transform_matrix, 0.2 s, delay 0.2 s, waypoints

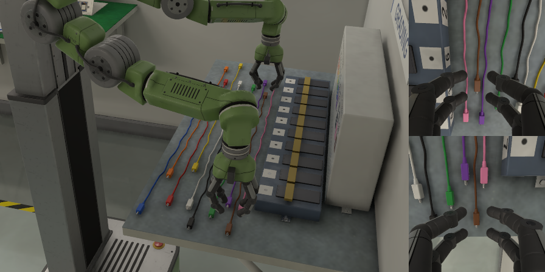R 479 -282 65, 0 -1 -100, 100 1 0, 28, tips 18 -22 146, 18 22 146, -18 22 146, -18 -22 146. L 475 355 64, 0 0 -100, -100 0 0, 28, tips 18 22 147, 18 -22 147, -18 -22 147, -18 22 147. Base. Camera 602 -1124 816, -19 81 -55, 97 24 2
right matrix: -0.008 1.000 0.004 0.479 1.000 0.008 -0.006 -0.282 -0.006 0.004 -1.000 0.065; gripper: 0.028; thumb: 0.018 -0.022 0.146; index: 0.018 0.022 0.146; middle: -0.018 0.022 0.146; ring: -0.018 -0.022 0.146
left matrix: 0.003 -1.000 0.005 0.475 -1.000 -0.003 0.003 0.355 -0.003 -0.005 -1.000 0.064; gripper: 0.028; thumb: 0.018 0.022 0.147; index: 0.018 -0.022 0.147; middle: -0.018 -0.022 0.147; ring: -0.018 0.022 0.147
base: 0.000 0.000 0.000

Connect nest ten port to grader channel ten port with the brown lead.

right matrix: -0.008 1.000 0.006 0.480 1.000 0.008 -0.006 -0.280 -0.006 0.006 -1.000 0.059; index: 0.018 0.022 0.147; middle: -0.018 0.022 0.147; ring: -0.018 -0.022 0.147
left matrix: 0.004 -1.000 0.023 0.475 -1.000 -0.004 0.006 0.356 -0.006 -0.023 -1.000 0.060
